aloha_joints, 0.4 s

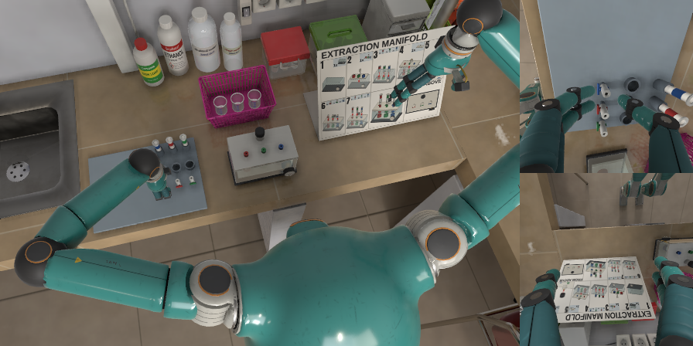R joints 133 94 -75 103 121 -115 -44, 386 -334 386, 0 1 -100, 0 100 1, 126, tips 0 -75 146, 12 74 147, -12 74 147. L joints 92 96 -83 123 -97 64 52, 442 341 70, 20 0 -98, 98 0 20, 31, tips 0 24 145, 12 -23 147, -12 -23 146. Torso joints 433. Base. Camera -47 169 1156, 38 -10 -92, -23 -97 1
[1.601, 1.670, -1.451, 2.152, -1.692, 1.120, 0.905, 0.24, 0.000, 0.024, 0.145, 0.012, -0.023, 0.147, -0.012, -0.023, 0.146, 2.327, 1.639, -1.302, 1.791, 2.119, -2.014, -0.775, 1.00, 0.000, -0.075, 0.146, 0.012, 0.074, 0.147, -0.012, 0.074, 0.147, 0.433, 0.000, 0.000, 0.000]

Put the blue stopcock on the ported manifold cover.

[1.594, 1.671, -1.453, 2.157, -1.706, 1.110, 0.913, 0.24, 0.000, 0.024, 0.145, 0.012, -0.023, 0.147, -0.012, -0.023, 0.146, 2.327, 1.639, -1.302, 1.791, 2.119, -2.014, -0.775, 1.00, 0.000, -0.075, 0.146, 0.012, 0.074, 0.147, -0.012, 0.074, 0.147, 0.433, 0.000, 0.000, 0.000]
